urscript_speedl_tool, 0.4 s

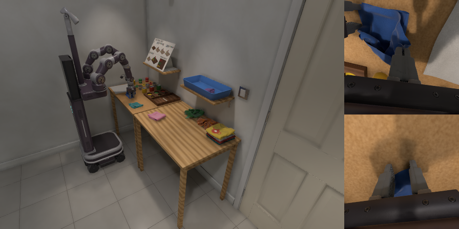R -439 934 1984, -1 100 2, -84 1 -55, 30. L -482 860 2112, 7 99 -12, -54 14 83, 2. Base. Camera 951, 1 50 86, 100 -2 0

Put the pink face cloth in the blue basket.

speedl(in_tool([-0.001, 0.000, 0.007, 0.00, 0.00, 0.00]), a=5) # right
rq_move(173) # right
speedl(in_tool([0.000, 0.000, 0.000, 0.00, 0.00, 0.00]), a=5) # left
rq_move(250) # left
set_base([0.000, 0.000, 0.000])
